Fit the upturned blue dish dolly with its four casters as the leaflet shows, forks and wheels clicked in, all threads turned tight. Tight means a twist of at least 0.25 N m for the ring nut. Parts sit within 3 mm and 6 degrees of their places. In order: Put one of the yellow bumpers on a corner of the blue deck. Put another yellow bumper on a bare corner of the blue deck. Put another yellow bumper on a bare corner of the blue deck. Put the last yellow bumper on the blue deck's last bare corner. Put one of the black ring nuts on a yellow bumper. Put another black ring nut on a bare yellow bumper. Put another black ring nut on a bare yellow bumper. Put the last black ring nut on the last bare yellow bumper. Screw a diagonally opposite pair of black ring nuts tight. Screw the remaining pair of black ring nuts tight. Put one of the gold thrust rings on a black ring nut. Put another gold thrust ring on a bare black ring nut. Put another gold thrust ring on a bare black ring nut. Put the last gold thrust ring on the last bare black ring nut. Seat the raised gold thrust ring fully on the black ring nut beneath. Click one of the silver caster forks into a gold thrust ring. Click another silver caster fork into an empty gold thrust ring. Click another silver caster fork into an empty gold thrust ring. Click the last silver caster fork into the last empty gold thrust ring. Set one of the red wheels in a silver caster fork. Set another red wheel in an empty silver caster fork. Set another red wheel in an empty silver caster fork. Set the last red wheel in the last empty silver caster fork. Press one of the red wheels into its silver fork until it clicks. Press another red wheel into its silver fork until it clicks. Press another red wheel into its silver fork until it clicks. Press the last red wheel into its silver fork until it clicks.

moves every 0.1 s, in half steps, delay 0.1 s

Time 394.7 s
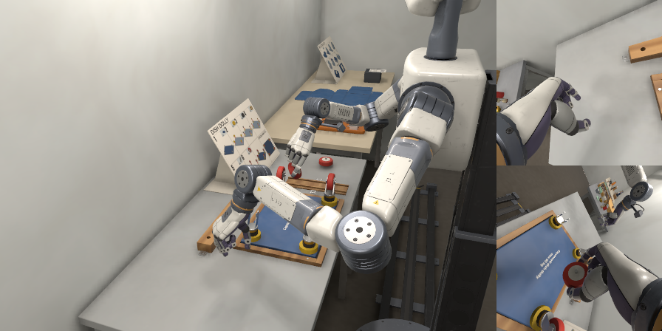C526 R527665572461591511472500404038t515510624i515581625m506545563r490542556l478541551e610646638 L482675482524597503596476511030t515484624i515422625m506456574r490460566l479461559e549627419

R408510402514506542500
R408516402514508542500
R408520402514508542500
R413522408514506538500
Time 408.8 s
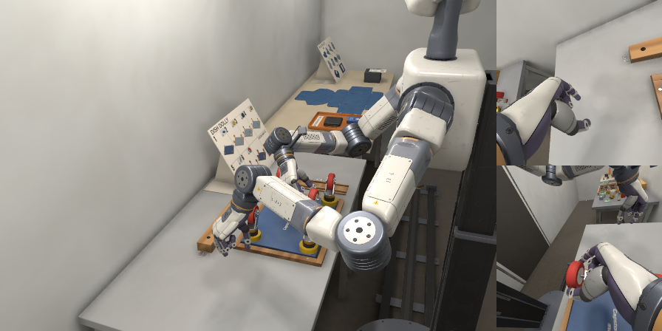C526 R538669528569566471461501408038t515509625i515580625m506545563r490542556l478542550e584651601 L482675482524597503596475511030t515484624i515422625m506456574r490460566l479461559e549627419

R491536469e476486479
R496532496e498498498
R500516502
hold
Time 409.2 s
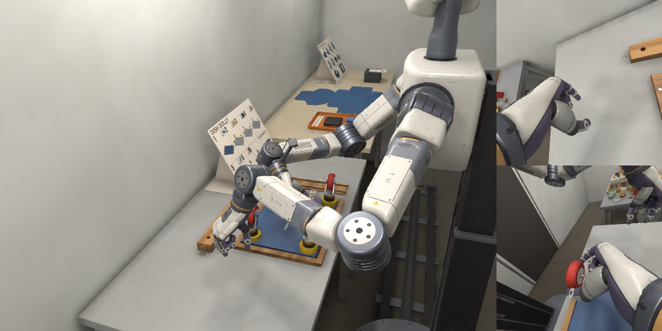C526 R537673524572563473464500407038t515509625i515580625m506545563r490542556l478542550e580649598 L482675482524597503596475511030t515484624i515422625m506456574r490460566l479461559e549627419

hold
hold
hold
R500500502498500500500
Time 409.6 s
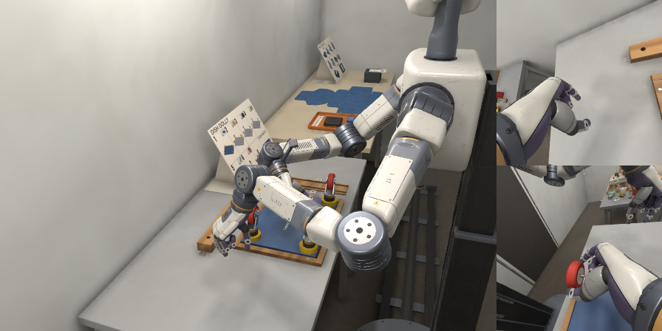C526 R537674524572564472464500407038t515509625i515580625m506545563r490542556l478542550e581650599 L482675482524597503596475511030t515484624i515422625m506456574r490460566l479461559e549627419

hold
hold
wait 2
R502500500502498502500
R502502500502498504500
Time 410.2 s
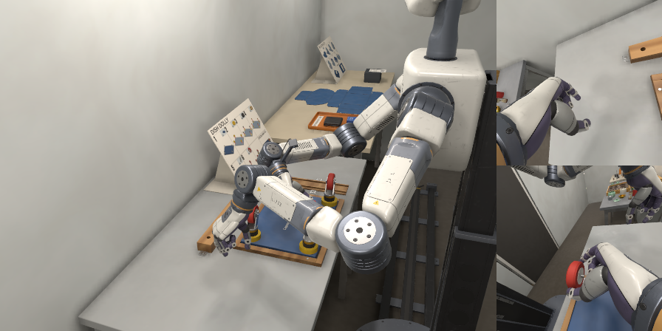C526 R537674524572563472464499407038t515509625i515580625m506545563r490542556l478542550e581650599 L482675482524597503596475511030t515484624i515422625m506456574r490460566l479461559e549627419

R500506500
R500510500
R500512500
R500512500
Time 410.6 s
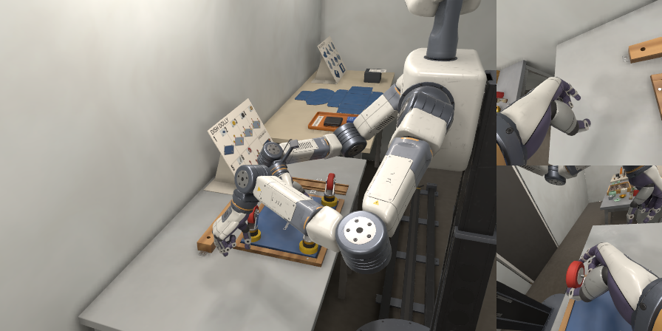C526 R537675525571565473465499406038t515509625i515580625m506545563r490542556l478542550e581650599 L482675482524597503596475511030t515484624i515422625m506456574r490460566l479461559e549627419

R500512500
R500512500
R500512500
R500510500
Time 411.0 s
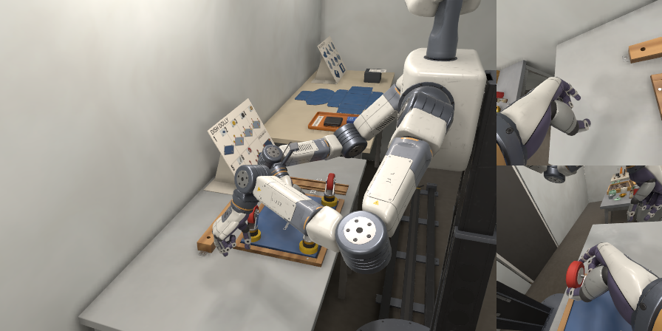C526 R537677525571565473465499406038t515509625i515580625m506545563r490542556l478542550e581650598 L482675482524597503596475511030t515484624i515422625m506456574r490460566l479461559e549627419

R500512500e497496506
R500512500e495492510
R500512502e493492511
R500512500e495496506
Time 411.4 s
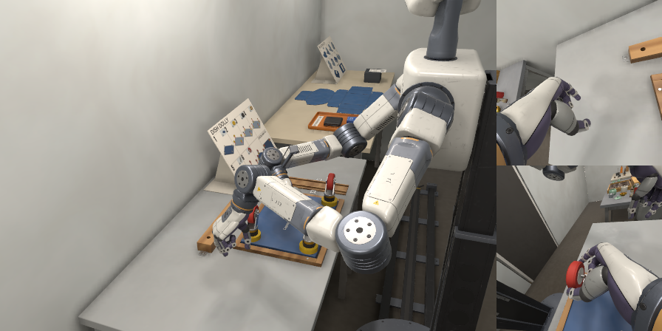C526 R537680524571565473465499406038t515509625i515580625m506545563r490542556l478542550e581649599 L482675482524597503596475511030t515484624i515422625m506456574r490460566l479461559e549627419

R500512500
R500510500
R500512500
R500512500
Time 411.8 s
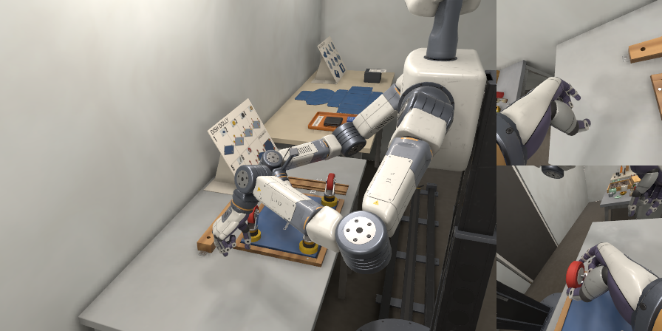C526 R537682525571565473465499406038t515509625i515580625m506545563r490542556l478542550e581649599 L482675482524597503596475511030t515484624i515422625m506456574r490460566l479461559e549627419

R500512500
R500512500
R500512500
R500510500
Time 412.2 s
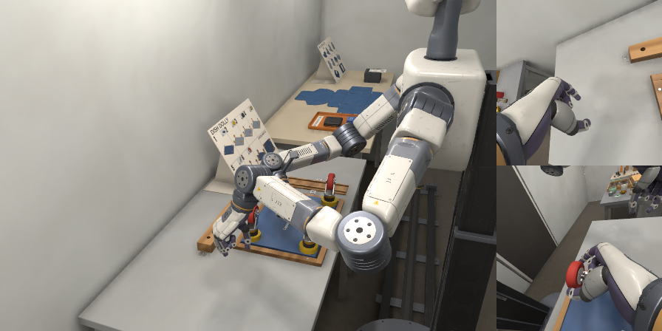C526 R537684525571565473465499406038t515509625i515580625m506545563r490542556l478542550e581650599 L482675482524597503596475511030t515484624i515422625m506456574r490460566l479461559e549627419

hold
hold
hold
Rt500516499i501485499r500501500 L504480521500518502500t500494500i500506500
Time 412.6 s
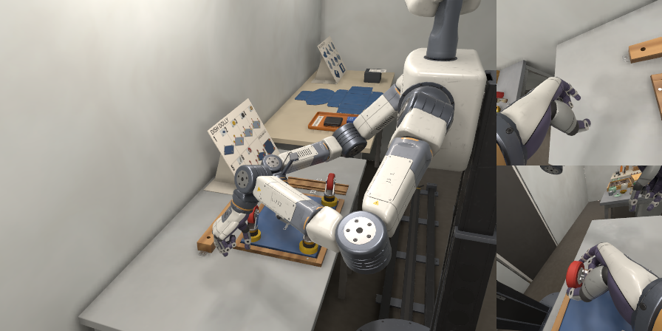C526 R537685525571565473465499406038t515509625i515580625m506545563r490542556l478542550e581650598 L482675482524597503596475511030t515484624i515422625m506456574r490460566l479461559e549627419

Rt500505500i500495500r500501500 L510458543502540504500t500488500i500512500
Rt500499500i500501500r500499500 L513434566501560508500i500512500
R496496502t500497500i500503500r500499500 L516424576501572508500t500489500i501511500
R479474508t500495500i500504500e479480506 L518428582503578510500t500497500i500505500
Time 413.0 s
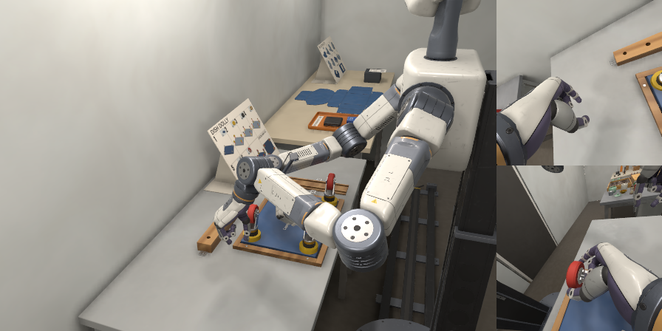C526 R537685525571565473465500406040t515509625i515582625m506545563r490543556l478542550e581650598 L483669488522598499597478490016t515475624i515432625m506456574r490460566l479461559e547625420

R462448520t501490500i501511500m500499505r500499504l501498502e464460520 L517438584503580508500t500497500i500504500
R465430551506502505500t501494500m500498507l501498505e474458552 L517452584505580509500i499500500
R484428581511504511500i500506500m500498508r500499507l500499504e500470580 L517460584507580507500t500496499i501505499m500500499r500500499
R506438611514508516500t500501500i500501500m500500506r500499505l500499506e527482603 L519478584507580507500t500497500i500501500m500500501r500501500
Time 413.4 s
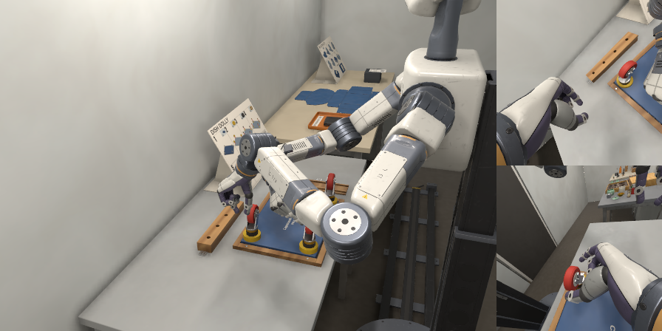C526 R532676531570566474464501407053t515500625i515593625m506543568r490541560l479540554e577643607 L487655506512599491576485437008t515470624i515437625m506456574r490460566l479461559e539625426

R519452625516508520500m500501505r500500504e545484611 L519494584508580505500t500495499i501506499m500500499r500500499
R524464633516508520500r500500502l501499504e553482610 L518512582510580505500t500500501i500499501m500500501r500500501
R522468631518508520500r500500502 L516524580510580503500t500496499i501505499m500500499r500500499
R522472631518508518500 L516540580510580503500t499501501i499497501m500500501r500500501
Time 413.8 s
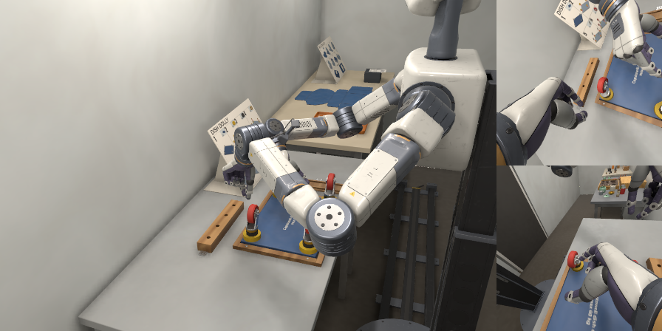C526 R535667554559578478459506409052t515501625i515593625m506544574r490540565l479539559e587640628 L490655522503600492534491406003t515467624i516441625m506456574r490460566l479461559e534628436

R523476629518508518500 L516552580510578501500i499498500
R524478633518508518500 L516562580510578501500t500502501
R524480633520508518500 L514564576510574499500t500501500
R524486633520508518500 L510566553508552501500
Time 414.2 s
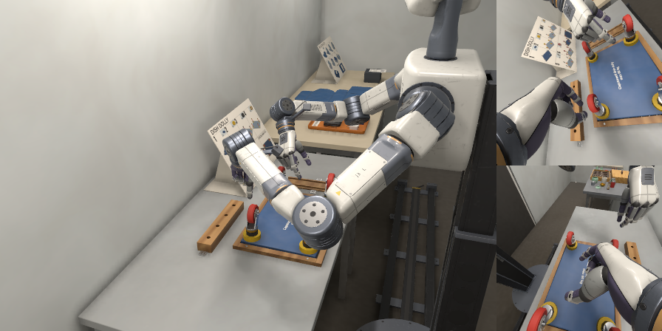C526 R539662580548587485452511413052t515501625i515593625m506544574r490540566l479539559e599634644 L493665537500600497483497402005t515467625i515439625m506456575r490460566l479461559e529634451

R524492633520508518500 L505564527504528500500
R524496633520508518500 L502554504
R525500629520508516500 L500536498
R522504631522508516500 L500528498
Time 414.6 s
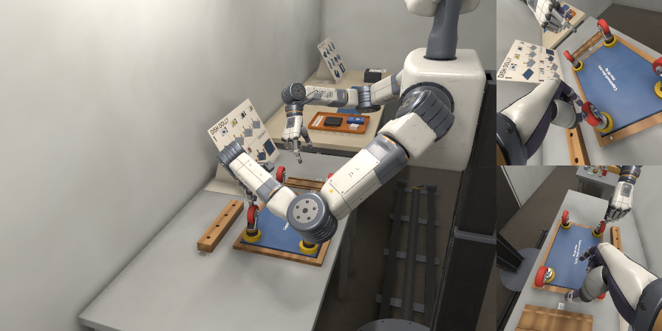C526 R543661603537592494447516417052t515501625i515593625m506544574r490540566l479539559e611629653 L494675543500600500465500406005t515468624i515439625m506456575r490460566l479461559e529637456

R522508633522508516500 L500526502
R522512633522508516500 L500534500
R521516629520508516500 L500540500
R516518618519508514500 L500542498
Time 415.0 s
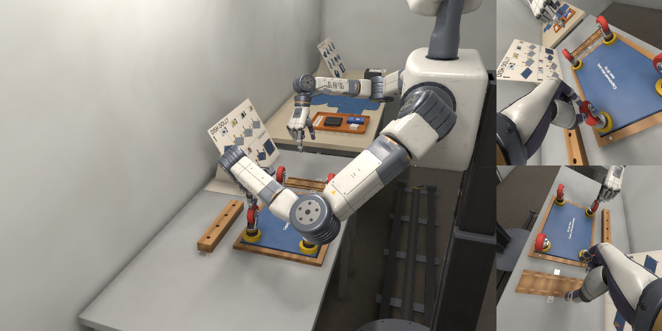C526 R548662628527596506440521423052t515501625i515593625m506544574r490540566l479539559e625622660 L494677543499600501465500406007t515470625i516440625m506456575r490460566l479461559e530638456

R511516606517506512500 Lt501496500i500498501
R505514585515506510500 Lt501495499
R502512562511504507500 L498538498t501494499
R498508534 L498526498i499497501
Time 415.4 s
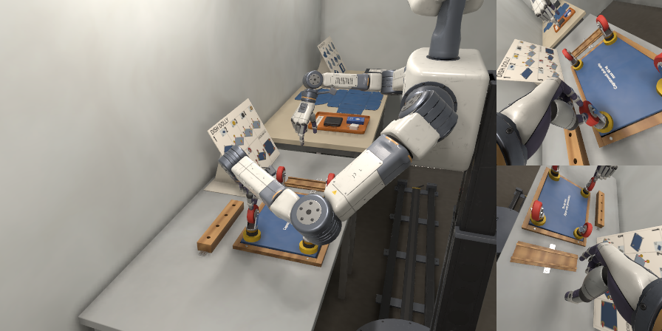C526 R552665649519597516435524428052t515501625i515593625m506544574r490540566l479539559e635617663 L494677543498600501465500406008t515471625i516440625m506456575r490460566l479461559e530638456

R495504514 L498510498t500493499
L498492498t500492499
L498476498i500497501
L500474500t501494499i500498500
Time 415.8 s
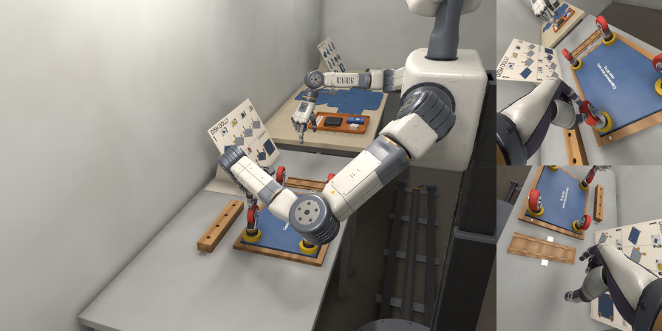C526 R551666653517597518434525429052t515501625i515593625m506544574r490540566l479539559e637616663 L494676542500600500465500406005t515467624i515438626m506456575r490460566l479461559e530637456

L502482500t500501500i500500499
Lt500503500i500501499
Lt500504501i500501500
hold
